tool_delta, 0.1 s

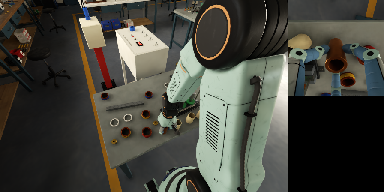R 119 646 308, 0 100 -1, -100 0 9, 30, tips 0 -23 146, 20 11 146, -20 12 146. Base. Camera 709, 0 76 65, 100 0 0

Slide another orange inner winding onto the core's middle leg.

R495497460500500500485t500510495i484492492m515492492
